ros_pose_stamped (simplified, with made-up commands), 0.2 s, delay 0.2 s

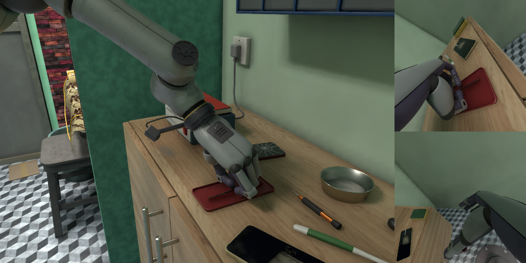R 484 -56 246, 44 46 -77, 36 -88 -31, 106, tips 16 -12 136, 28 115 137, 6 116 138, -18 116 134. L 663 349 5, 27 19 -94, -72 69 -7, 0, tips 17 -37 113, 24 -65 114, 5 -36 98, -11 -31 88. Camera 659 -131 337, -14 91 -39, 99 14 -2
right_pose: {position: {x: 0.4837, y: -0.0556, z: 0.2462}, orientation: {x: -0.932, y: -0.134, z: -0.266, w: 0.206}}
right_gripper: {position: 0.1056}
right_thumb: {thumb_x: 0.0164, thumb_y: -0.0121, thumb_z: 0.1357}
right_index: {index_x: 0.0284, index_y: 0.1147, index_z: 0.1373}
right_middle: {middle_x: 0.0055, middle_y: 0.1158, middle_z: 0.1379}
right_ring: {ring_x: -0.0176, ring_y: 0.1158, ring_z: 0.1339}
left_pose: {position: {x: 0.6634, y: 0.3488, z: 0.0052}, orientation: {x: -0.395, y: 0.904, z: 0.032, w: 0.163}}
left_gripper: {position: 0.0000}
left_thumb: {thumb_x: 0.0173, thumb_y: -0.0374, thumb_z: 0.1130}
left_index: {index_x: 0.0243, index_y: -0.0646, index_z: 0.1140}
left_middle: {middle_x: 0.0055, middle_y: -0.0362, middle_z: 0.0982}
left_ring: {ring_x: -0.0109, ring_y: -0.0308, ring_z: 0.0881}

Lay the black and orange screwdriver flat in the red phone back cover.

right_pose: {position: {x: 0.4838, y: -0.0558, z: 0.2462}, orientation: {x: -0.932, y: -0.133, z: -0.266, w: 0.206}}
left_pose: {position: {x: 0.6628, y: 0.3485, z: 0.0338}, orientation: {x: -0.395, y: 0.904, z: 0.032, w: 0.163}}
left_gripper: {position: 0.0002}
left_thumb: {thumb_x: 0.0172, thumb_y: -0.0367, thumb_z: 0.1131}
left_index: {index_x: 0.0247, index_y: -0.0646, index_z: 0.1140}
left_middle: {middle_x: 0.0055, middle_y: -0.0363, middle_z: 0.0979}
left_ring: {ring_x: -0.0109, ring_y: -0.0304, ring_z: 0.0875}
